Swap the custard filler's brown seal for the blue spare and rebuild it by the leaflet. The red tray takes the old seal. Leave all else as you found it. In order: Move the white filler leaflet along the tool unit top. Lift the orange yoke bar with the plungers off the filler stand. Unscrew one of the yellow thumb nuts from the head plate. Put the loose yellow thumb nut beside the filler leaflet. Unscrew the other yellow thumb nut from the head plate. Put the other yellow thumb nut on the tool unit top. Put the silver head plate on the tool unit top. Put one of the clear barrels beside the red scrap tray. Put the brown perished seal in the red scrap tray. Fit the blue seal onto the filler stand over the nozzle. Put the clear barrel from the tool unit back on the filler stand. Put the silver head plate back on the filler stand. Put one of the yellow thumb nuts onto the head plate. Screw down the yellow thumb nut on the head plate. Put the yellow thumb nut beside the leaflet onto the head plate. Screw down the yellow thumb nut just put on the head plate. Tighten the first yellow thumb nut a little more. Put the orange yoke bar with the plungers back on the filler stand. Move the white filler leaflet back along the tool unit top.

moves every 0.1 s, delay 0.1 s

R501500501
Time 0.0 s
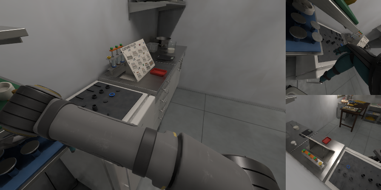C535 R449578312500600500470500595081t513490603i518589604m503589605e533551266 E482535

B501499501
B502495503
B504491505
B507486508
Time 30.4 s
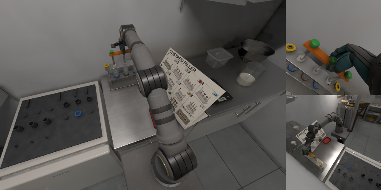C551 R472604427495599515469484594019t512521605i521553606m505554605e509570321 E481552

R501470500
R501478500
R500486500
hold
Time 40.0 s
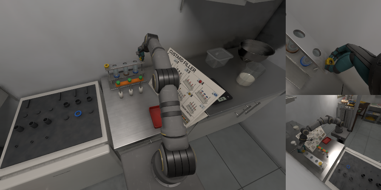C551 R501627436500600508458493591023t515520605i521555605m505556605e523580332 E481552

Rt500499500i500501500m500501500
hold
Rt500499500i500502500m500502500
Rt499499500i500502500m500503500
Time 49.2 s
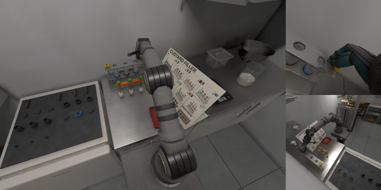C551 R496626432497599515485485598000t513542602i520538604m505541605e516569324 E481552

R533499499t501506497
R532501509
R523503519i498495498m500495497
R514500521
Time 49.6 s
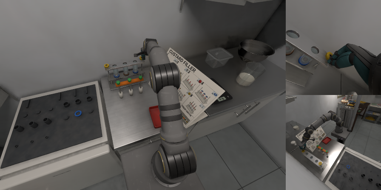C551 R506626433498599515485485598000t512540603i518536603m505540604e519569325 E481552

R509499515i500499500m499496498
R506496507t502506497i500501500m499497498
R505491501t501494501i501510502m500507500
R501489500500501500500t500478502i502521502m501521501
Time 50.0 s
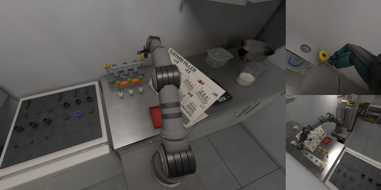C551 R509625437498599514485485598000t513541602i519539604m505541604e521572327 E481552

R495492500498504500500t500472502i501525501m501524501
R488497500495507500500m501521501
R483499499493510500500i499511499m499510500
R482500499493511499500t500495500
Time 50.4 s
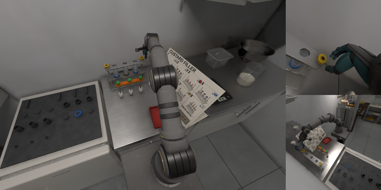C551 R506623437498599511491489599035t513516604i520562605m506564605e519574328 E481552

R484500499494510499500
R489500499496507499500i500501500
R494500499498504500500
hold
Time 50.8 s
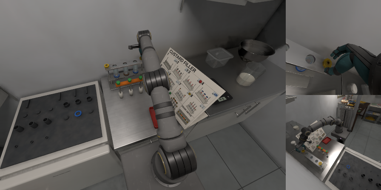C551 R501623436500600504502496600040t513513604i520566605m505566605e514579330 E481552

hold
hold
R501505500
R501510500501500500500t500503500i500498500m500498500
R500509500t500505500i500495500m500495500
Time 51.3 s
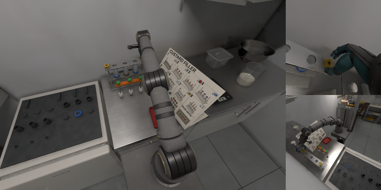C551 R501624436500600504503496600040t513513604i520566605m505566605e513580330 E481552

hold
Rt500504500i500496500m500495500
R501500500t500504500i500496500m500495500
Ri500496500
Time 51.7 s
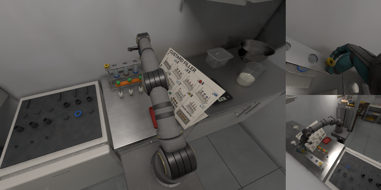C551 R501626436500600504503496600030t513517604i520561605m505560605e513579330 E481552

Rt500499500i500496500m500495500
Ri500496500m500501500
Ri500496500
Rt500503500i500501500m500498500
R500500499500499500500t500507499i500498499m500495499
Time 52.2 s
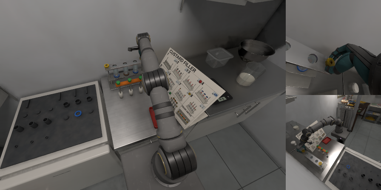C551 R501626436500600505503495600029t513516604i520556605m505559605e513579330 E481552

R500499500500494500500t500505499i500499499m500496499
R500499500500487500500i500497499
R500499500500483500500t500505500m500496499
R500499500500481500500t501506499
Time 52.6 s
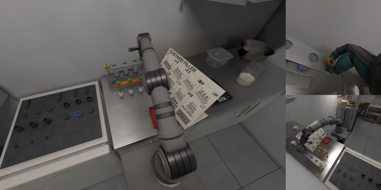C551 R501626436500600504496496600027t513518604i520556605m505557605e515579330 E481552

R500500500500481500500i499498500
R501500500500482500500
R501499500500488501500t500506499
R501498500
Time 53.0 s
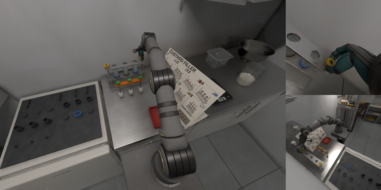C551 R501626436499600504470496595026t513518604i520556605m505557605e521580332 E481552

R500495500i500497499
R500491500t500507499
R500489500
R500489500
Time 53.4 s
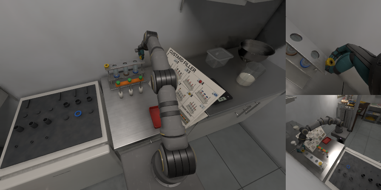C551 R501624436498600504468495595026t513518604i520556605m505557605e521581332 E481552

Rm500496499
hold
hold
R501499500t500508499
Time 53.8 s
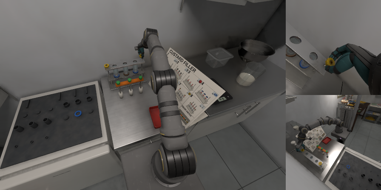C551 R500622436498600504468495595026t513518604i520556605m505557606e521581333 E481552

hold
R501498499m500495498
R502494495
R504491489500501500500
R508499477500504500500
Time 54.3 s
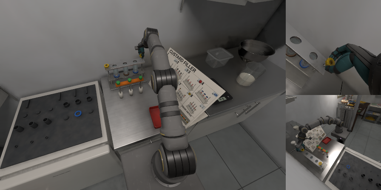C551 R501620435498600504468495595026t513518605i520556605m505557605e521578331 E481552

R512512466500506500500
R516523456500508500500
R519528451500508500500
R519530450499509499500
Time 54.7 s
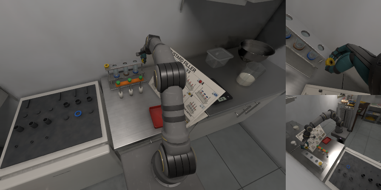C551 R505625423498600505476494597026t513518605i520556605m505557605e522565321 E481552

R519531450499509499500
R518531450499509500500
R519532450499509500500
R517533454499508500500
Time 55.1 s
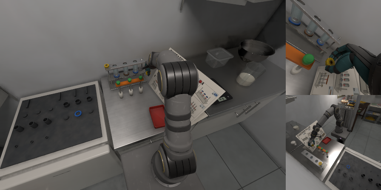C551 R513637402499600506488494599026t513518605i520556605m505557605e523554306 E481552

R515534459499507500500
R513536468499506500500
R510537476499505500500
R507536484
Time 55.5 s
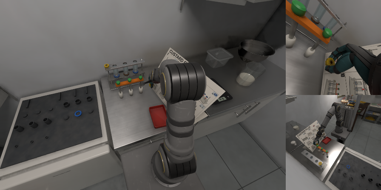C551 R517649391500600506496494600026t513518605i520556605m505557605e524552303 E481552

R504535489
R503532494499501500500
R501530496
R500526499
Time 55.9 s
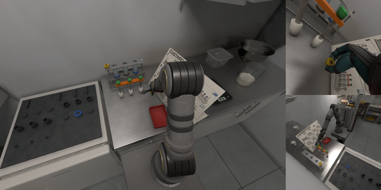C551 R518662386500600505498495600026t513518605i520556605m505557605e526555310 E481552

R500522500t499507499m500496499
R500514500t500503500i500499500m500499500
Rt500499500i500501500m500501500
Rm500501500
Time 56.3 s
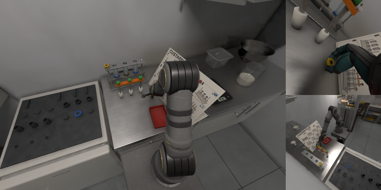C551 R518668386500600505498495600027t513518605i521557605m505558606e526558314 E481552

Rt500498500i500502500m500502500
Rt500497500i500503500m500502500
Rt500495500i500506500m500506500
Ri500507501m500507500
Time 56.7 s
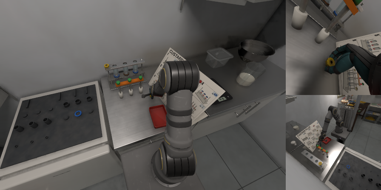C551 R518668386500600505498495600033t513515605i521560605m505561606e526558314 E481552

hold
Rt500499500i500503500
hold
hold
hold
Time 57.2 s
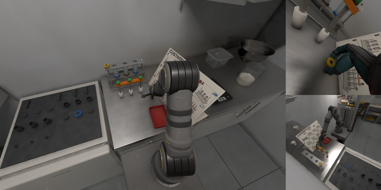C551 R518668386500600505498495600041t513512605i521565605m505566606e526558314 E481552

hold
R500490501
R500478501501499500500
R500464500
R501455500500498500500
R500448500500497500500
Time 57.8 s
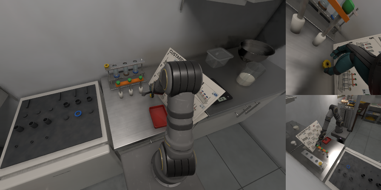C551 R518662386500600505497495600041t513512605i521565605m505566606e526555309 E481552

R500443501499496500500
R498441502500496500500
R495441504500495500500t500504500i499497500m500497500
R485446508500493500500t500506500i499495500m500494500
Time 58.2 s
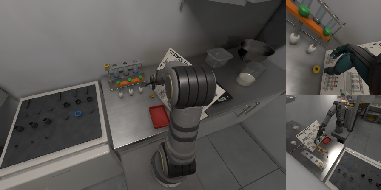C551 R518639387499600506492494600041t513512605i521565605m505566606e526548293 E481552

R474452514500490500500t500506500
R461466520501488500500t500506500i500495500m500494500
R452480524502486501500t500505499i500496500m500494499
R447491526502486501500t500505499i500496500m500494499
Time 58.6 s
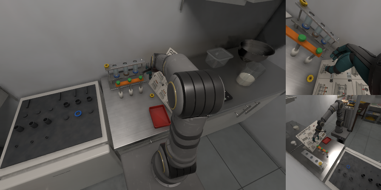C551 R507623392499600506480494598028t513519605i520560605m505559606e525548294 E481552

R446496527502487501500t500505500i500496500m500495500
R445498527503488501500i500496500m500496500
R446499527503489501500t500503500i500496500m500496500
R446499527503490502500t500504500i500495500m500495500
